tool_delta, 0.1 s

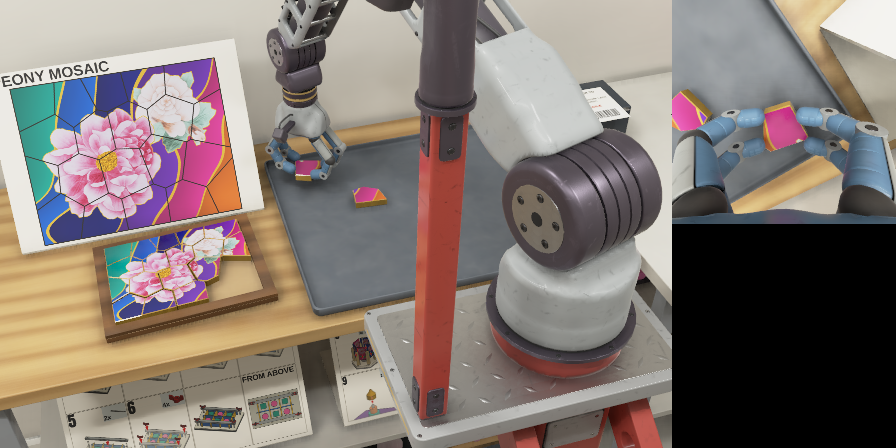R -88 870 1234, 1 100 0, -91 1 41, 30, tips 18 -26 130, 18 20 130, -18 30 130, -18 -29 131. Base. Camera 903, -2 63 78, 100 4 0

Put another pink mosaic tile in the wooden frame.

R520484488500500500485t500503499i500496498m500496499r500504499 B500500500
